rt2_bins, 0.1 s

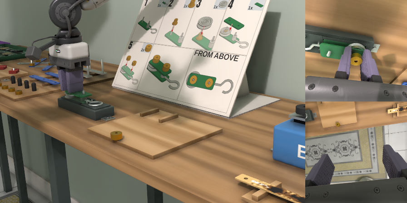R 446 35 306, -5 40 -92, 100 5 -3, 94. L 58 211 54, 0 0 -100, -100 -4 0, 21. Camera 940 -272 291, -74 61 -28, 65 76 -4

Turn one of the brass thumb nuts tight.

0 128 128 128 128 128 128 0 128 128 128 128 128 128 158
